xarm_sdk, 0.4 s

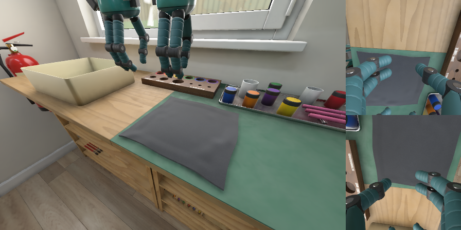R 443 139 152, 15 0 -99, -99 -2 -15, 38, tips 0 -28 145, 12 27 147, -12 27 146. L 445 263 153, 14 0 -99, 99 -1 14, 38, tips 0 28 145, 12 -27 147, -12 -27 146. Base. Head 25 35. Camera 188 37 210, 74 35 -57, 42 -91 0
right.set_servo_cartesian([442.5, 139.2, 152.2, -171.6, 0.1, -89.1])
right.set_gripper_position(258)
right.move_thumb(0.0, -28.2, 145.2)
right.move_index(11.5, 27.2, 146.6)
right.move_middle(-11.5, 27.2, 146.5)
left.set_servo_cartesian([444.6, 263.1, 153.0, 171.9, 0.1, 89.5])
left.set_gripper_position(256)
left.move_thumb(0.0, 28.2, 145.4)
left.move_index(11.5, -26.9, 146.7)
left.move_middle(-11.5, -26.8, 146.3)
base.move(0.0, 0.0, 0.0)
head.move(25.0, 35.0)

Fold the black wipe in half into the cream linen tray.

right.set_servo_cartesian([442.3, 138.9, 152.6, -171.5, 0.1, -89.1])
right.move_thumb(0.0, -28.0, 145.2)
right.move_index(11.5, 27.5, 146.6)
right.move_middle(-11.5, 27.4, 147.0)
left.set_servo_cartesian([444.3, 262.8, 153.4, 171.9, 0.1, 89.5])
left.set_gripper_position(255)
left.move_index(11.5, -26.6, 146.7)
left.move_middle(-11.5, -26.7, 146.4)
base.move(-2.0, -43.8, 0.0)
head.move(24.8, 35.0)
